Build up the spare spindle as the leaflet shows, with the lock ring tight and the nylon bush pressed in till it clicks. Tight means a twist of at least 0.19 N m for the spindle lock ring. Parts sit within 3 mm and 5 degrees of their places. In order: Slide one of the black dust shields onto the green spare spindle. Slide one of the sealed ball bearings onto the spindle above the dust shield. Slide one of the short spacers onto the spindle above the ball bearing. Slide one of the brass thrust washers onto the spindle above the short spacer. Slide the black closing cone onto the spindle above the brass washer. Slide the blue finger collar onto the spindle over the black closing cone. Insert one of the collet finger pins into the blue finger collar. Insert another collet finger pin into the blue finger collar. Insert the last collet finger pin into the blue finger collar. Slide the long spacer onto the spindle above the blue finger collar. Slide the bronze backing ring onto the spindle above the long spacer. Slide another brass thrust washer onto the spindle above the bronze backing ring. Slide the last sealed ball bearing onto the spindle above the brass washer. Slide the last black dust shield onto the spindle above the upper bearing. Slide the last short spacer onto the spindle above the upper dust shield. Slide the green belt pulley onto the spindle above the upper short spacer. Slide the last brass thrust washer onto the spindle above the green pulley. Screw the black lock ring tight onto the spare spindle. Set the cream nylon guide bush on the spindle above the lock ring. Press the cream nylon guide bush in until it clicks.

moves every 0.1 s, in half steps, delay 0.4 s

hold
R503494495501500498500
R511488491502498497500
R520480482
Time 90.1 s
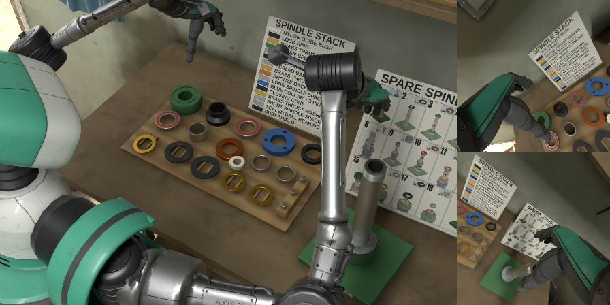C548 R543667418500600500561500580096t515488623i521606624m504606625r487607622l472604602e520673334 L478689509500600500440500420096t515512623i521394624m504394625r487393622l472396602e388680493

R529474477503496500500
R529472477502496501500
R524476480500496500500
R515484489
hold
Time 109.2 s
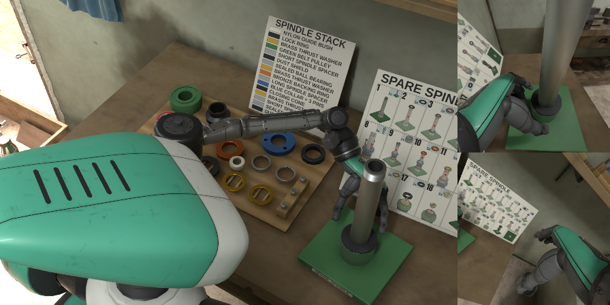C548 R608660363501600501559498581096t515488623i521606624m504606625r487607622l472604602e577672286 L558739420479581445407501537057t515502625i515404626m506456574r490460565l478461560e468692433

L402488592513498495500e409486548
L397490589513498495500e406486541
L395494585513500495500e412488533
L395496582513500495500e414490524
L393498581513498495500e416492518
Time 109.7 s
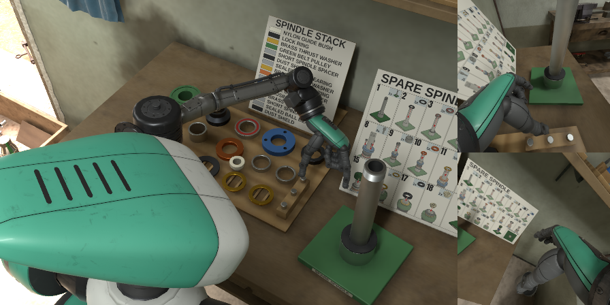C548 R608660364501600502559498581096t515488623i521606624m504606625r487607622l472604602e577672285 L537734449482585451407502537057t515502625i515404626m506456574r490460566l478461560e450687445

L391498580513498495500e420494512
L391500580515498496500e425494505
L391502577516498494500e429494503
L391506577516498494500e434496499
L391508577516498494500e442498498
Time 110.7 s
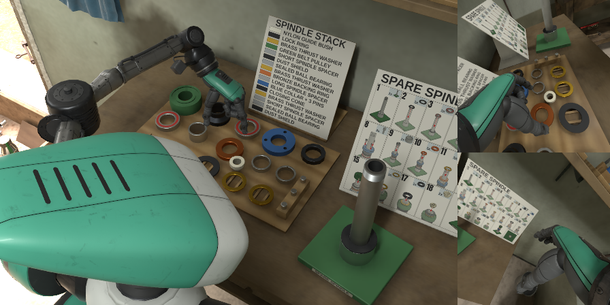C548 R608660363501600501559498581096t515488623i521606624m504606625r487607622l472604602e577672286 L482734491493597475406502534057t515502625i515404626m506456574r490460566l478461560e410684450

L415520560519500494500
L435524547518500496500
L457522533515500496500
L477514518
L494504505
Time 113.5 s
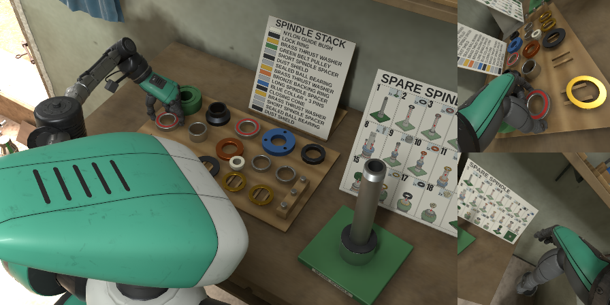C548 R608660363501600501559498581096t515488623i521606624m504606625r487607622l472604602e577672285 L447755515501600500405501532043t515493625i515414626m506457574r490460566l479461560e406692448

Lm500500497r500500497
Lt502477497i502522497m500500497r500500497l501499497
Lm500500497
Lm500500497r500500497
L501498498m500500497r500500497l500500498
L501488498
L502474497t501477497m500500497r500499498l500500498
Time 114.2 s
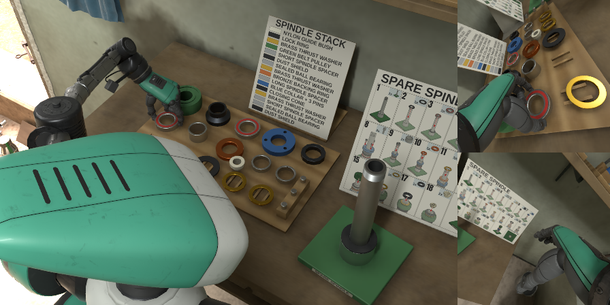C548 R608660363501600501559498581096t515488623i521606624m504606625r487607622l472604602e577672285 L447755516501600500405501532040t515491624i516416626m506456570r490460562l479460555e406692448

L513450489e472472497
L532434476e460464494
L556422456m500499498r499499499l500499499e454464492
L575422440e460472491
L588422432e469474488
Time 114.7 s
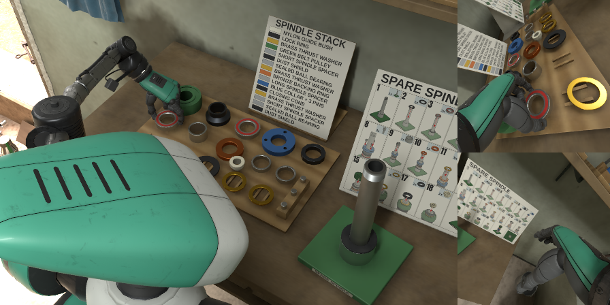C548 R608660364501600501559498581096t515488623i521606624m504606625r487607622l472604602e577672285 L447752515501600500405501532039t515491624i516416626m506456565r491460558l479460553e403689448

L590426429t502477497r500499499l500499499e485478494
L591428428500498497500e496480499
L591432428e504480501
L592432426
L592434426500498500500
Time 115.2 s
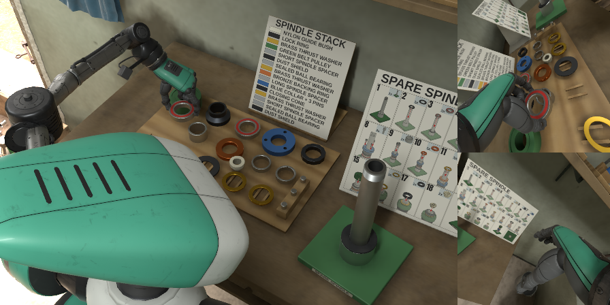C548 R608660363501600501559498581096t515488623i521606624m504606625r487607622l472604602e577672286 L464733503501600500405501532040t515491624i516416626m506455563r490459557l478459552e395682446

L591434425
L591434425498496499500e541474512
L591434425e545470510
L589436424500498500500e549472508
L588434422501498498500e559468508
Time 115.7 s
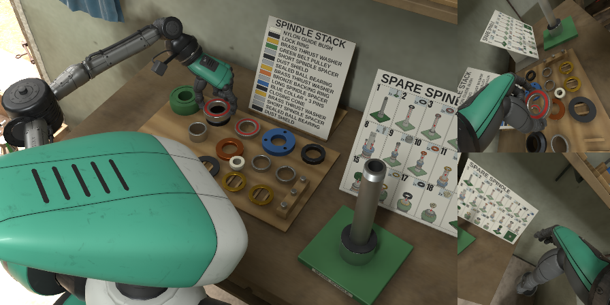C548 R608660363501600501559498581096t515488623i521606624m504606625r487607622l472604602e577672285 L488716484501600500405501531040t516491624i516416626m506455563r490458556l478458551e399677447

L589436421500496500500e564466504
L587436420e569462500
L587438420500498500500e572460495
L585440419e573460491
L585440416500496497500e578458484
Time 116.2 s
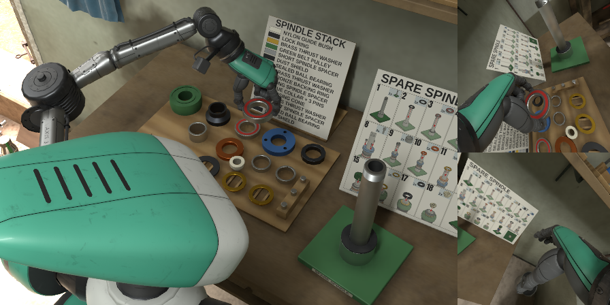C548 R608660364501600501559498581096t515488623i521606624m504606625r487607622l472604602e577672286 L512700465502600500404502528040t516491624i516416626m506455563r490458556l478458551e413669450

L584444410e577460479
L581450408501496498500e579462473
L580454402e579462465
L575462399500498500500e578464460
L564476401e565468461
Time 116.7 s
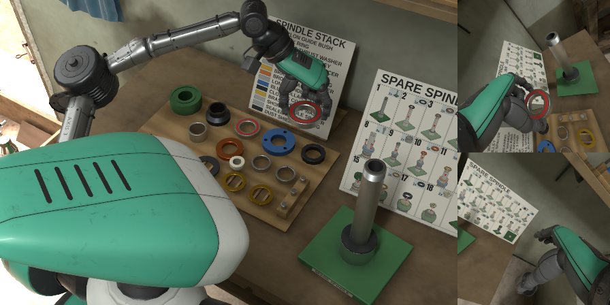C548 R608660364501600501559498581096t515488623i521606624m504606625r487607622l472604602e577672286 L532686447502600500404502526040t516491624i516416626m506455563r490458556l478458551e429660448

L551490408
L534504426
L519510442
L508514469
L503514490
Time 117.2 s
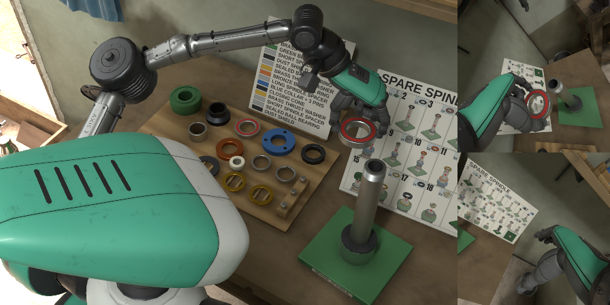C548 R609660363501600501559498581096t515488623i521606624m504606625r487607622l472604602e577672285 L554676420501600500403501524040t516491624i516416626m506455563r490458556l478458551e451650437

hold
hold
hold
hold
L497504500
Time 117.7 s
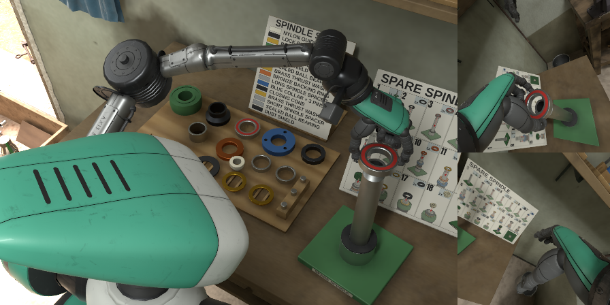C548 R608660363501600501559498581096t515488623i521606624m504606625r487607622l472604602e577672285 L558679410502600500403502524040t516491624i516416626m506455563r490458556l478458551e454650436

L496510502
L496518502
L497522500
L498526499
L498524499497500500500
L500514503486498502500e498512506
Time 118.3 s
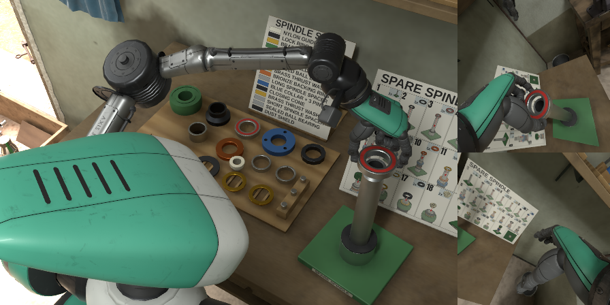C548 R608660363501600501559498581096t515488623i521606624m504606625r487607622l472604602e577672285 L558681410502600500403502524040t516491624i516416626m506455563r490458556l478458551e454651437

L501506506474498506500
L500500507467498508500
L500500507466500510500
L501500506466500510500
L501502506467500508500
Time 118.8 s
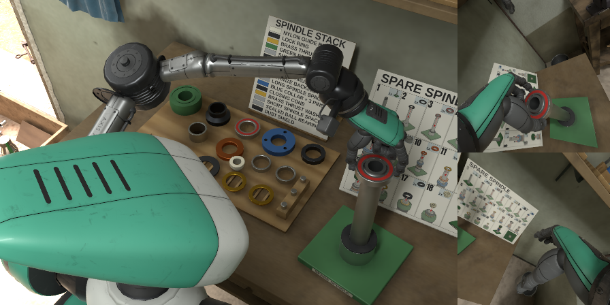C548 R608660363501600501559498581096t515488623i521606624m504606625r487607622l472604602e577672285 L558686410501600494403503523040t516491624i515416626m506455563r490458556l478458551e454655438

L501502506465498507500
L501502506464498509500
L501502506464500509500
L499506504468500507500e509528501
L499526504479498505500
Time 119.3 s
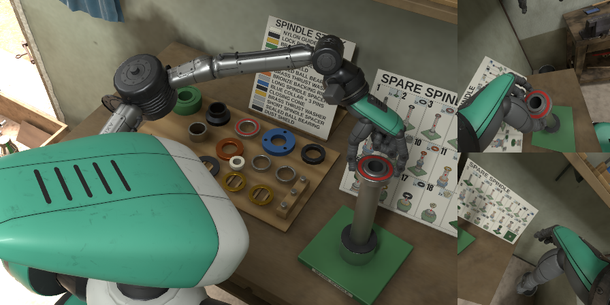C548 R608660363501600501559498581096t515488623i521606624m504606625r487607622l472604602e577672285 L558687411494593464403502522040t516490624i515416626m506455563r490458556l478458551e456664440

L499552502
L498582499499496502500
L498600499500494500500e482542514
L498610499500494500500e482544512
L497612500500494500500e484548508
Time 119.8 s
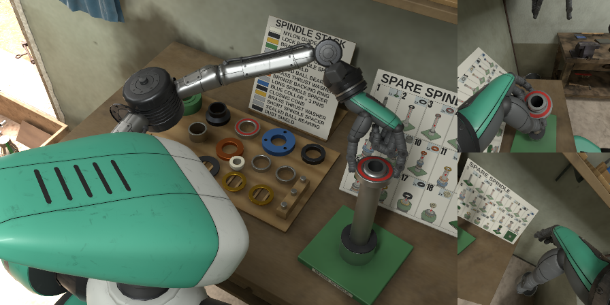C548 R608660363501600501559498581096t515488623i521606624m504606625r487607622l472604602e577672286 L558690411490581442402502521040t516490624i515416626m506455563r490458556l478458551e458672441

L498612499500494500500e489552505
L498610499500494500500e492550501
L498598499500494500500
L498580499
L498556499
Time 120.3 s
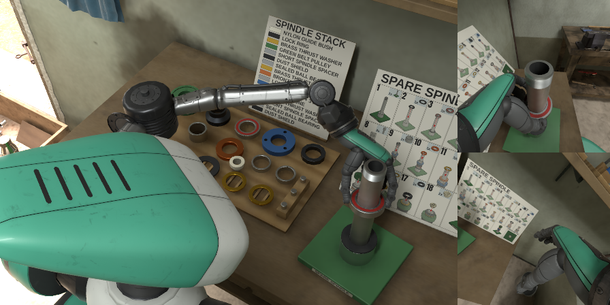C548 R608660363501600502559498581096t515488623i521606624m504606625r487607622l472604602e577672286 L558716411492581442401502516040t515490624i515416626m506455563r490458556l478458551e454684443

L498534499500498500500
L498514499
L498504499
hold
hold
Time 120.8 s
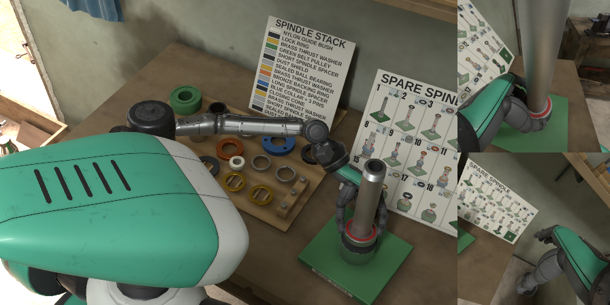C548 R608660363501600501559498581096t515488623i521606624m504606625r487607622l472604602e577672286 L558737411494581442401502513040t515490624i515416625m506455563r490458556l478458551e453693442

Lt501489499i500511499
Lt501500500i500501500
Lt500501500i500499500
Lt500502500i501499500
Lt500502500i501498500
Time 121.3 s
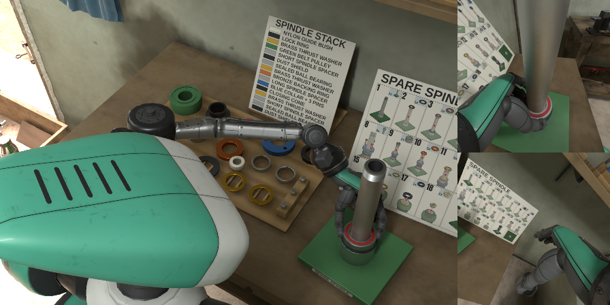C548 R608660363501600501559498581096t515488623i521606624m504606625r487607622l472604602e577672286 L557739411494581442401502512040t515490624i515416625m506455563r490458556l478458551e453694442

Lt500502500i500498500
Lt500507500i500493500m500501504r500500503l500501503
Lt500506500i500495500m500502507r500501504
Li500497500m500502507r500503505l501502506
Lm500500506r500501505l500501503
L500498500m500499505r500500504l500500503
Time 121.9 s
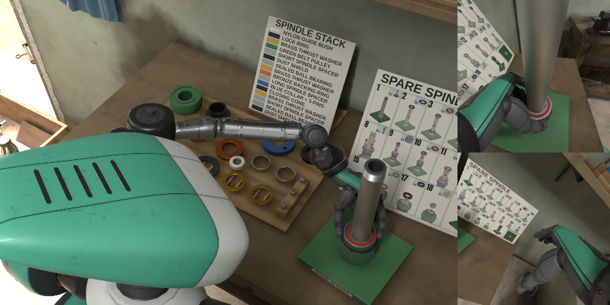C548 R608660363501600501559498581096t515488623i521606624m504606625r487607622l472604602e577672286 L557739411494581441401502512047t515495624i515410625m506456564r490458557l478458551e453694442

Lr500499503l500500502
Lr500500502
Lr500500502
L500496514503500500500l500500501
L499492539508502499500r500500501
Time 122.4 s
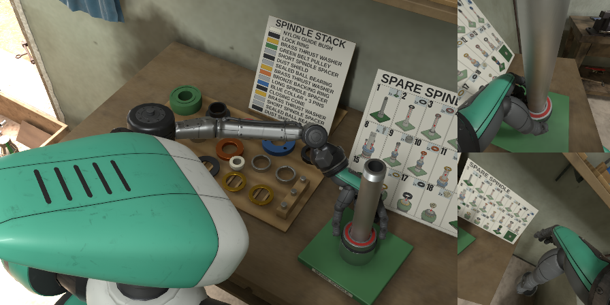C548 R608660363501600501559498581096t515488623i521606624m504606625r487607622l472604602e577672286 L557738411494581441401502512052t515499624i515407625m506457573r490459564l478460557e453694442

L492488566514508498500
L483486586518518496500l501501501e507482500
L470484597522528494500e507478500
L455484601525536493500
L442488598526540491500
L434494595527542490500
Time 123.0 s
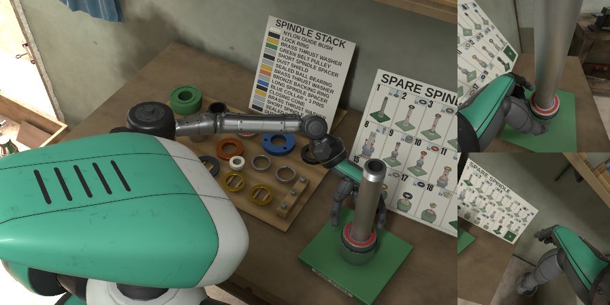C548 R608660363501600501559498581096t515488623i521606624m504606625r487607622l472604602e577672286 L557737418494584446401502514052t515499624i515407625m506456574r490460566l478460559e453692442

L428498594525544489500
L423504590522546486500e479488509
L418510587520544485500
L412516585518544486500
L411522579514540488500
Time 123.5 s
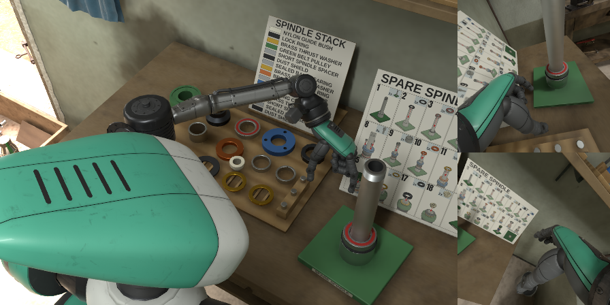C548 R608660363501600501559498581096t515488623i521606624m504606625r487607622l472604602e577672285 L542735446487595471412502547052t515499624i515407625m506456574r490460566l479461560e451688444

L415524570509536491500
L429524555505528496500
L444522541500518500500
L463516525499510502500
L482506512
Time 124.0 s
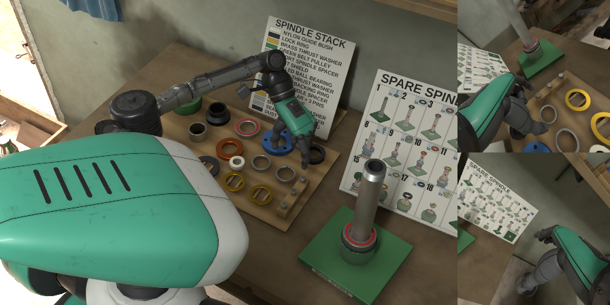C548 R608660363501600501559498581096t515488623i521606624m504606625r487607622l472604602e577672286 L521739468492599490436502576052t515499624i515407625m506456574r490460566l479461560e444689447

hold
hold
hold
hold
L500516497t500497500i500503500e496500499
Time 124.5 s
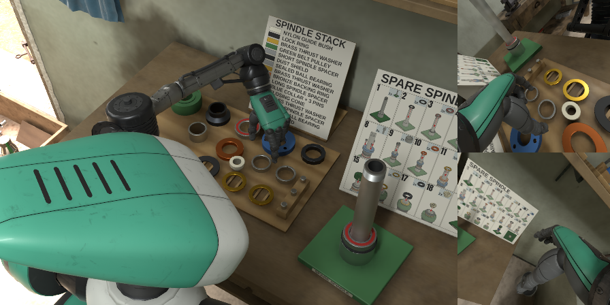C548 R608660363501600501559498581096t515488623i521606624m504606625r487607622l472604602e577672286 L510743476492599492445503584052t515499624i515407625m506456574r490460566l479461560e444690447

L498534496t500495500i500505500
L497546498t500495500i500505500
L497548498t500495500i500505500
L497542498t500495500i500504500
L497532498503500500500t500495500i500505500
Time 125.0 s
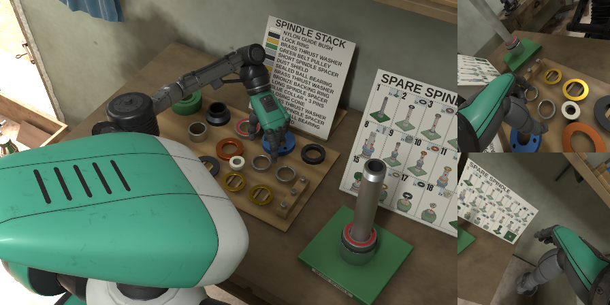C548 R608660363501600501559498581096t515488623i521606624m504606625r487607622l472604602e577672286 L510745475491599492445502584050t515498624i515409625m506456574r490460566l479461560e444690447

L498518499t500499500i500502500
Lt500495500i500506500
Lt499500500i500499500
hold
Lt500499500i500503500
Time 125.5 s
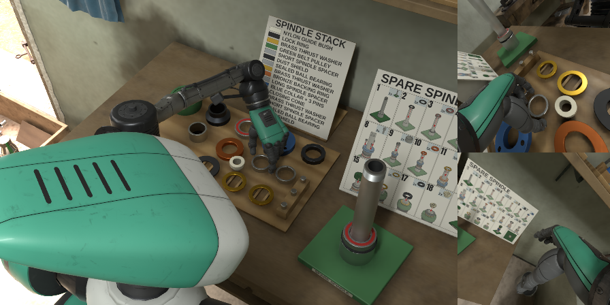C548 R608660363501600501559498581096t515488623i521606624m504606625r487607622l472604602e577672286 L509754475491599492445502584040t515491624i515416625m506456574r490460566l479461560e444694446

Lt500493500i500510500
Lt500489500i500511500
Lt500497500i500502500
Lt500494499i500504499m500500499r500500499l500500499
Lt501489499i501510498m500500497r500500497l500500497
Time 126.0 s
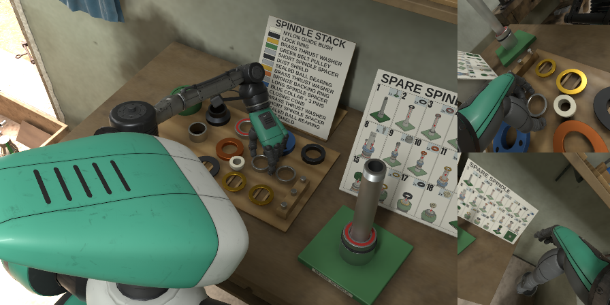C548 R608660363501600501559498581096t515488623i521606624m504606625r487607622l472604602e577672286 L509755475491599493445501584036t515489624i515419625m506456574r490460566l479461560e444695446

Lt501487498i501513497l501500497
Lt501485498i501515498m500500497r500500497
L498496499t501484498m500500497r500500497l501499497
L500482497m500500497
L500462497i502514497m500500497r500500497
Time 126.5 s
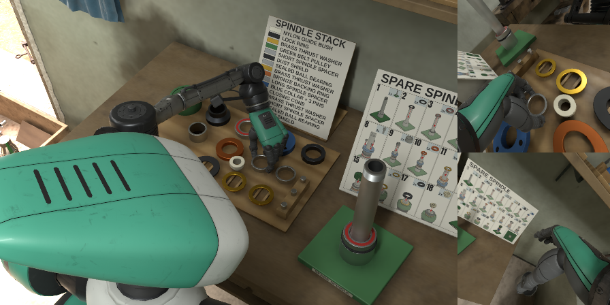C548 R608660363501600501559498581096t515488623i521606624m504606625r487607622l472604602e577672286 L509755475491599493445501584028t515485624i515425625m506456572r490460564l479461557e444694446

L503436490498496499500m500500497r500500497l500500498
L507416480498490499500e461464516
L512400462500484500500m500500497r500499497l500500498e453458518
L520390448500482500500e453456513
L525388437500480500500e461460509
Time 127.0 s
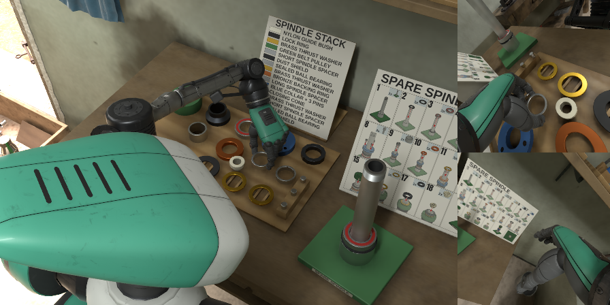C548 R608660363501600501559498581096t515488623i521606624m504606625r487607622l472604602e577672286 L509750475491599493445501584028t515484624i515425625m506456568r490460560l479460554e442693447

L529392432499478502500m500499498r499499499l500499499e474462506
L534394428497478500500e483460503
L539398425498478499500
L543402423500478500500r500498499l500499499
L546406422500476500500
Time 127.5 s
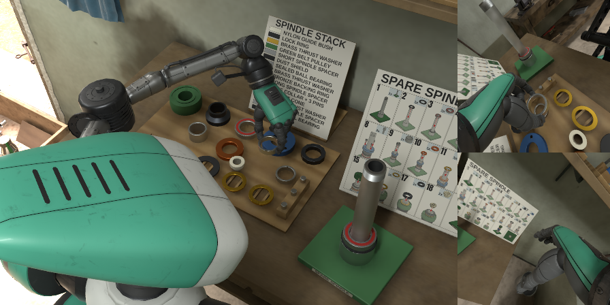C548 R608660363501600501559498581096t515488623i521606624m504606625r487607622l472604602e577672285 L515721461493599492432501573028t515484624i515425625m506456564r490459557l479460552e430681450

L551410418498476499500e526454491
L555414416498476499500e531452488
L559418417500476500500e540448482
L564424418500476500500e546448477
L571428418500476500500e558448470
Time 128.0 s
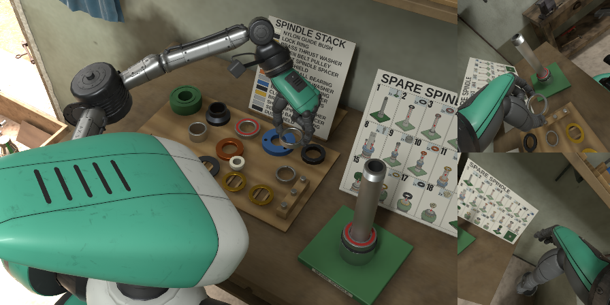C548 R608660363501600501559498581096t515488623i521606624m504606625r487607622l472604602e577672286 L527697442495599490419502558028t515484624i515425625m506455563r490457556l478458550e433671449

L577438417498476499500e564450462
L578456423500478497500e564456459
L572476434501484498500
L557500455
L539520474500496500500
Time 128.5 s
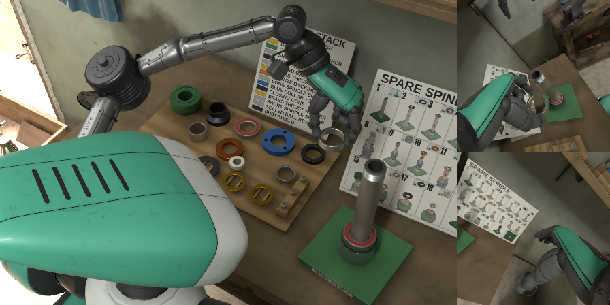C548 R608660363501600501559498581096t515488623i521606624m504606625r487607622l472604602e577672285 L544677420497599489408502540028t515484624i515425625m506455563r490457556l478458550e446657443

L520526490498498499500
L507520497
L499510502
hold
hold
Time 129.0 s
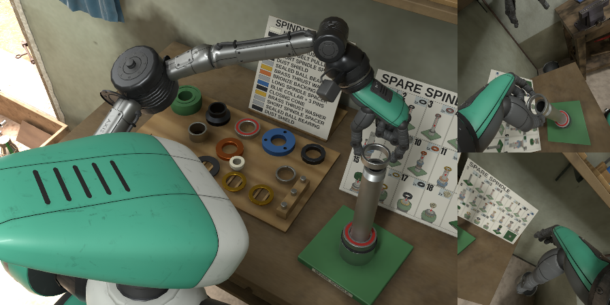C548 R608660363501600501559498581096t515488623i521606624m504606625r487607622l472604602e577672285 L558678410498599489405502532028t515484624i515425625m506455563r490457556l478458550e457655436

hold
L500508500
L499516502
L499522502
L500522500
L498522499
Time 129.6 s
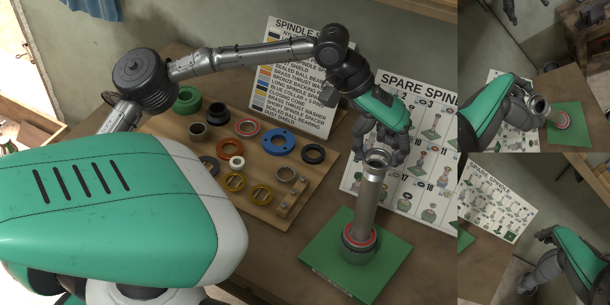C548 R608660363501600501559498581096t515488623i521606624m504606625r487607622l472604602e577672285 L558679410498599488405502533028t515484624i515425625m506455563r490457556l478458550e457656437

L500520500497500500500
L500512503487500505500
L502506504474500509500e510518500
L503504507467500511500
L501504506466500513500
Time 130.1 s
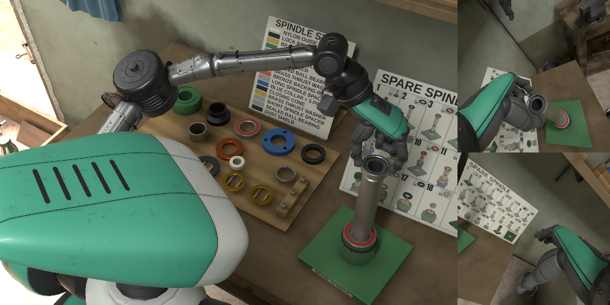C548 R608660363501600501559498581096t515488623i521606624m504606625r487607622l472604602e577672285 L558685410498599488405502532028t515484624i515425625m506455563r490457556l478458550e456659438

L501502506466500513500
L501502506466500513500
L502504504467502511500
L502508504470502511500
L500526503480500508500
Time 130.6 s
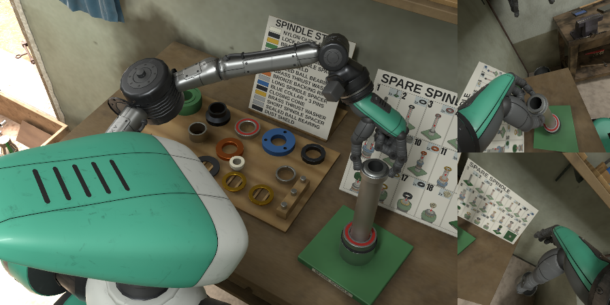C548 R608660363501600501559498581096t515488623i521606624m504606625r487607622l472604602e577672285 L558687410490593465405502532028t515484624i515425625m506455563r490457556l478458550e460665438

L500548500
L500574500e492534511
L500592500500502500500e493540510
L500602500e495546507
L500604500500502500500e496550502
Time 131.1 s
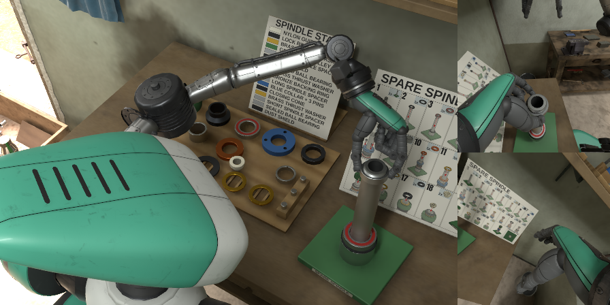C548 R608660363501600501559498581096t515488623i521606624m504606625r487607622l472604602e577672285 L558690411483581444405502532028t515484625i515425625m506455563r490457556l478458550e463673437

L500604500e497550500
L498602499500502500500e500550497
L500592500e502544494
L500574500e503534492
L498552499
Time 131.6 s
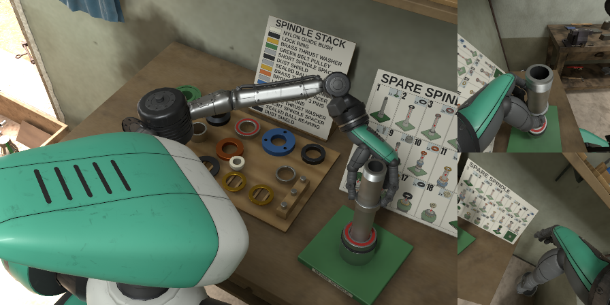C548 R608660363501600502559498581096t515488623i521606624m504606625r487607622l472604602e577672285 L558714411482581444406502533028t515484625i515426625m506455563r490457556l478458550e462684438

L498532499
L500514500
L500504500
hold
hold
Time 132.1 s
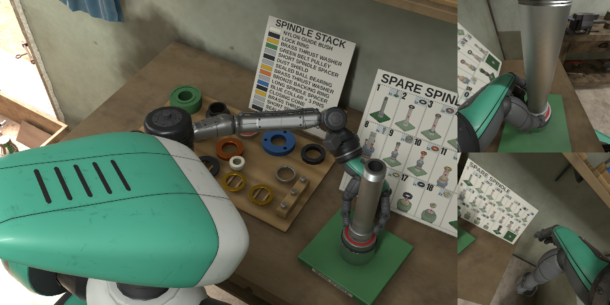C548 R608660363501600502559498581096t515488623i521606624m504606625r487607622l472604602e577672286 L558734411481581445406502534028t515484625i515425625m506455563r490457556l478458550e463693437

Lt500492499i501507499
Lt500501500i500501500
Li500499500
Lt500502500i500499500
Lt500502500i500498500
Lt499503500i500498500
